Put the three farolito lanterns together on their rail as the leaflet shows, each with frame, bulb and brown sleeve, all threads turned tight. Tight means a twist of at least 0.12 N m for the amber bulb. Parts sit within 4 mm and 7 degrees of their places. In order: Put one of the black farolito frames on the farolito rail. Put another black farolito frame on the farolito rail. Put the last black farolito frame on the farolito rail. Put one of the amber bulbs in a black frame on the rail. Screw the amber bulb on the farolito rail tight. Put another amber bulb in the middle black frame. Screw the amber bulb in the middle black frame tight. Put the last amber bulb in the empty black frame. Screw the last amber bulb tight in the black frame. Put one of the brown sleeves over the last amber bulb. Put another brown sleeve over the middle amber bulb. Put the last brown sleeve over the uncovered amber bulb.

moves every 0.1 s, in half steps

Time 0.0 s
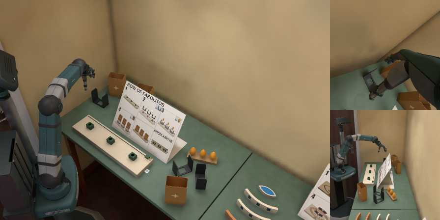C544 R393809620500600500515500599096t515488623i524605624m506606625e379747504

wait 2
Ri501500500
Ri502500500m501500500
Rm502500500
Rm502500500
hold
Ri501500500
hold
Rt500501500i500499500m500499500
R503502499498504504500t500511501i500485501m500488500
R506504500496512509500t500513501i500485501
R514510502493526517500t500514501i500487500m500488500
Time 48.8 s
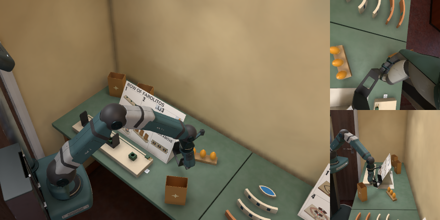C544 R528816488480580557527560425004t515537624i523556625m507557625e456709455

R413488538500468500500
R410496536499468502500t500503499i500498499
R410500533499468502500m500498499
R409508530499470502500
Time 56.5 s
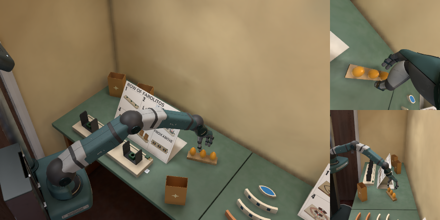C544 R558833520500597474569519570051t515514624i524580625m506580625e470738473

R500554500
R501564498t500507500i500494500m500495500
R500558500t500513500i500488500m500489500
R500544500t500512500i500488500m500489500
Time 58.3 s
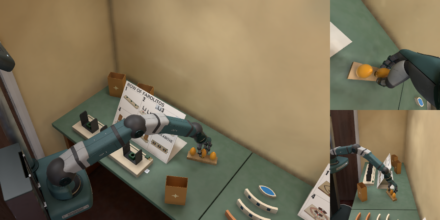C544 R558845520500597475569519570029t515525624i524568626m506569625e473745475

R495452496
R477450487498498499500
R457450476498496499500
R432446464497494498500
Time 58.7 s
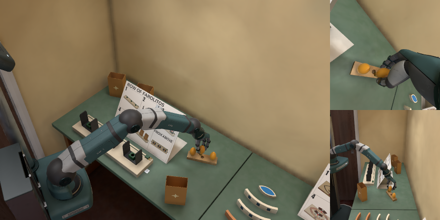C544 R553835518501597474568519571029t515525624i524568626m506569625e468733472

R415444455497492498500
R405444455497490498500
R403448458496490499500
R398452465496490499500
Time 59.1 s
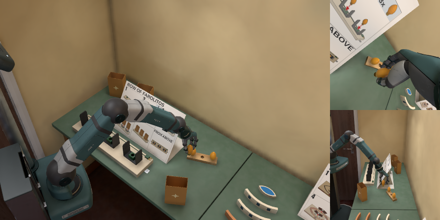C544 R535823509505596473564518575029t515525624i524568626m506569625e455713466

R394454469497488498500
R389458478498488499500
R389462485500488500500
R387468494500488500500
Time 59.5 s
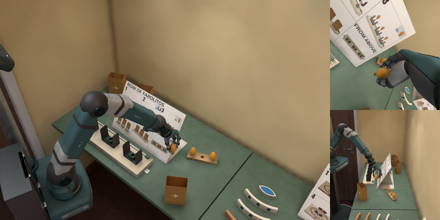C544 R512815504510596472558517580029t515525624i524568626m506569625e438699459

R383472502502488501500
R382476513502486501500
R383482522503486502500
R384490530505486504500
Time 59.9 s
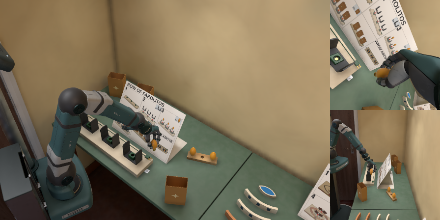C544 R489809505513596475550515586029t515525624i524568626m506569625e422691453

R388498538506486505500
R398518539505488507500
R414542537505490507500
R439570528503492505500
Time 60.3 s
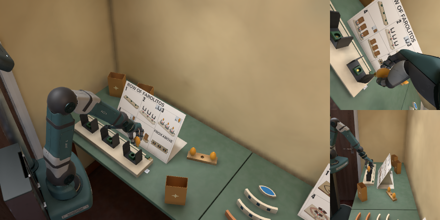C544 R468813512512597480541513590029t515525624i524568626m506569625e416690453

R461586520
R477576513502498501500
R489552507
R495524503
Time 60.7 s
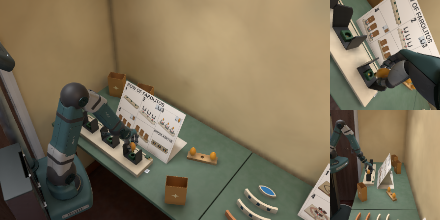C544 R463828514511598482539513591029t515525624i524568626m506569625e423694464

hold
R499500502500500500500
hold
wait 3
R500508500
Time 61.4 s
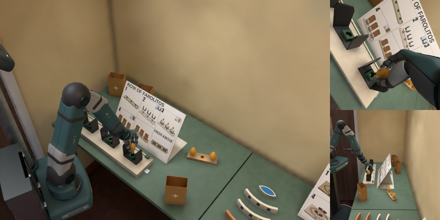C544 R463829515511598482539513591029t515525624i524568626m506569625e424695465

R500518500
R500522500
R500522500
R500520500
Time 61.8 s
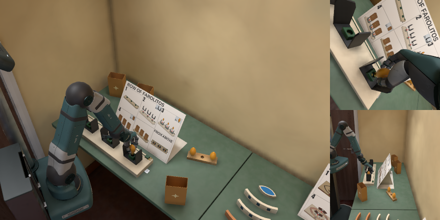C544 R463833515511598482539513591029t515525624i524568626m506569625e426697468

R500518500
R500516500
R500514500
hold
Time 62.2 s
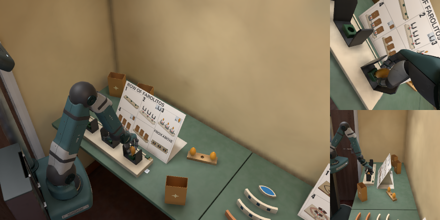C544 R463836515511598482539512591029t515524624i524568626m506568625e428699470

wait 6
Rt501505499i500498499m500498499
Rt501500500i500499500m500499500
Rt500498500i500502500m500502500
Rt500496500i500504500m500505500
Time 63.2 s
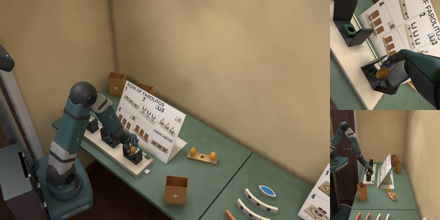C544 R463836515511598482539512591031t515522624i524568626m506569625e429699471

Rt500493500i500509500m500508500
Rt500495500
hold
Ri500501500
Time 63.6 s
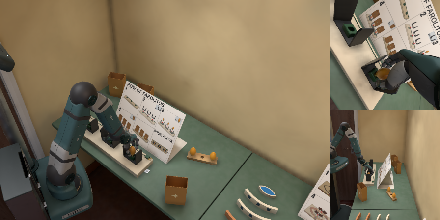C544 R463837515511598482539513591045t515517624i524577626m506576625e429699471

R502500501493496502500
R502500504480490509500
R502502507462480518500
R504500508445468530500
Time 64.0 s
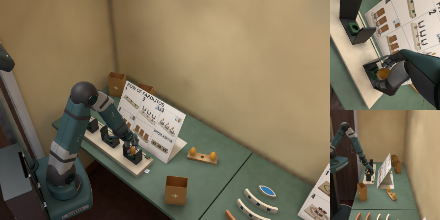C544 R463837515507595469531528591045t515517624i524577626m506577625e429700472

R504500508443466533500t501503500i499498500m500499500
R504498508456472529500t501508499i499496499m500497499
R501498506472482519500t500510500i500494500m500490500
R499500502488490508500t500504500
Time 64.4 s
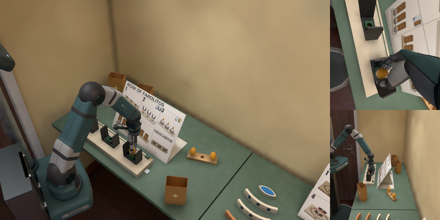C544 R463836515498581441504559581036t515522624i524573625m506573625e434706480

R503500500498522503500t500497500i500496500m500496500
R507502498500570500500t500502500i500499500m500499500
R511502496500604500500t501510498i499498499m500497499
R512500492500614500500t501517497i499495499m500494498
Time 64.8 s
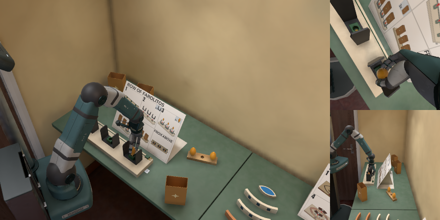C544 R464836515473580446535560572034t515522624i524571625m506571625e436707479

R510500490500614500500t502517496i499494498m500493497
R507500491501614498500i499493498m500492497
R506500492500590500500t501508498i500496499m500496499
R504498495500548500500t500499500i500501500m500500501
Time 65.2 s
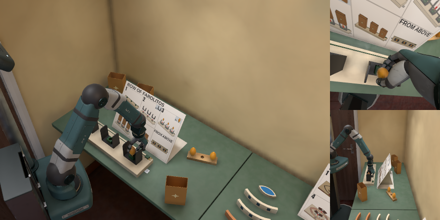C544 R464836514443580480575560527032t515523624i524570625m507570625e438706476

R502498501500490500500t500497500i500503500m500503500
R498498506500432500500m500503500
R494500511500396500500i500502500
R490502510500384500500
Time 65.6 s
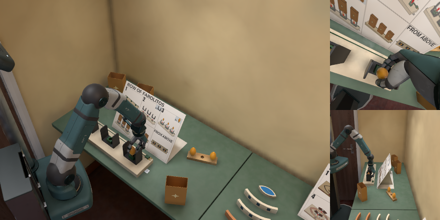C544 R464836515454580461561560552038t515520624i524573625m507573625e437706477

R489500507500384500500t500499500m500501500
R489500504500386500500
R490500503500410500500t500505500i500496500m500495500
R494500501500454500500t500505500
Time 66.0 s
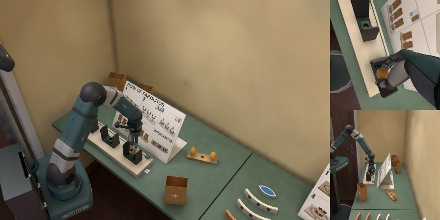C544 R463836515495580440507560580038t515520624i524573625m507573625e435707480

R501500498500510500500t500501500m500495500
R510500497500568500500t499499500i500496501m499500500
R512500494499604502500t500506499i499499500m499496499
R511500493500616500500t501513498i499497499m499494498
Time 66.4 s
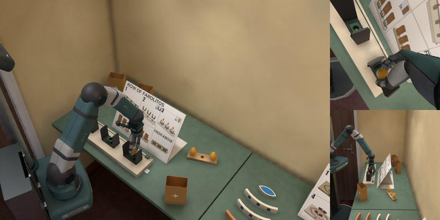C544 R464836515474580446535560572035t515521624i524570626m506571626e436707479

R509500492500616500500t502517496i499494498m500492497
R507500491500614500500t502511498i499495499m500494498
R506500492500590500500t501505499i500498499m500497499
R504500495500548500500t500499500i499500500m500500501
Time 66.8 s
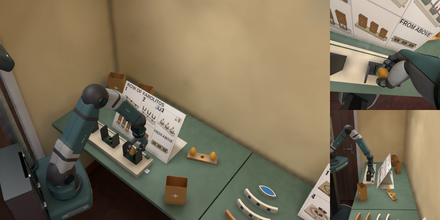C544 R464836514443580480575560527033t515523624i524571625m506570625e438706476

R499500502500490500500t499497500i500502500m500503500
R497500507500432500500t499497500i500503500m500503500
R494500511500396500500
R491500508500386500500t500499500
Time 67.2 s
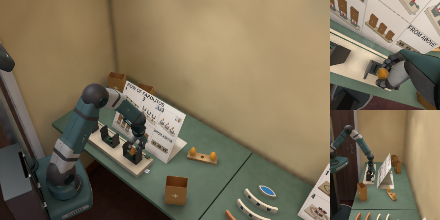C544 R464836515454580461561560552039t515520624i524573625m506573626e437706477

R491500505500384500500m500502500
R490500503500386500500m500501500
R490500503500410500500t500505500i500496500m500494499
R494500501500452500500m500494499
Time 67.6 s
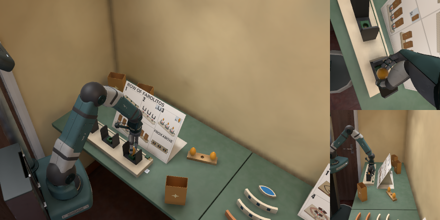C544 R463836515495580440508560580038t515520624i524573625m506573625e435707480

R501500498500510500500t500505500i500496500m500495500
R510500497500568500500t500499500i500496500m500501500
R511500496500604500500t501504499i499500500m500498499
R511500493500614500500t501510498i499497499m500495498
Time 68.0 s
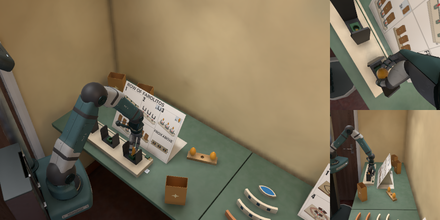C544 R463836515474580446535560572034t515521624i524570625m506571625e436707479

R509500492500612500500t502516497i499495499m500492498
R507500491500612500500t501513497m500493498
R506498492500590500500t501510498i499496499m500494498
R504498495500546500500
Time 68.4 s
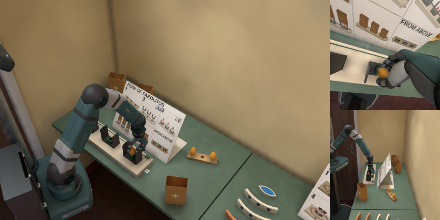C544 R464836514444580479575560528032t515523624i524570625m506570625e438706476

hold
Ri499495499
Rt501512497i499494499m500493498
R501498498500500500500t500506499i500497500m500497499
R501498498500502500500t500499500i500501500m500499500
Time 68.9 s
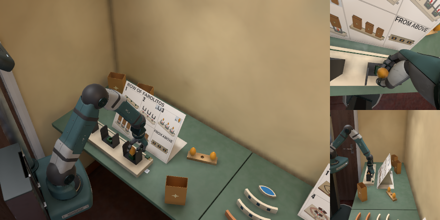C544 R464836514443580482576560524033t515523624i524571625m506571625e438705475

R502498501500478500500t500498500i500502500m500502500
R498498506500434500500t500497500i500503500m500503500
R493498509500400500500
R491500508500388500500t500499500i499500500
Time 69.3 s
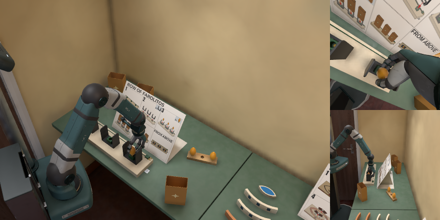C544 R464836515455580461561560552038t515520624i524573625m506573625e437706477

R489500507500386500500
R489500504499386502500i499500500
R490500503499410502500t500505500i500496500m500495500
R497500500500452500500
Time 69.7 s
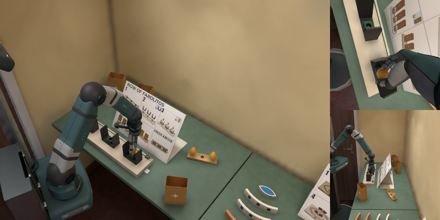C544 R463836515497580440504560580035t516522624i523572625m506572625e435707480

R501500498500510500500i500496500m500495500
R508500496500568500500i500499500m500499500
R512502494500604500500t500509498i500496499m500496498
R511500493500616500500t502514496i499493498m500493497
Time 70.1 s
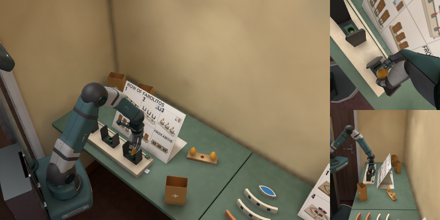C544 R464836515468580449542560568033t515523624i524571625m506571625e436707479

R509500492500616500500t502516496m500492497
R507500491500614500500i499492499m500492498
R505500491500590500500t501508499i499496499m500496499
R502500494500548500500t500499500i500501500m500501500
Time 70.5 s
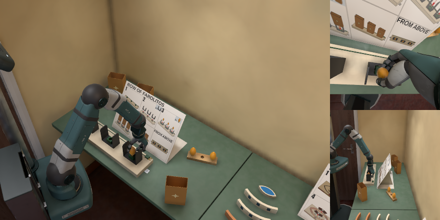C544 R464836514443580482576560524033t515523624i524571625m506571625e438706476

R500498500500490500500t500498500i500502500m500503500
R498498506500432500500t500498500i500503500m500503500
R494500511500396500500
R491500508500384500500
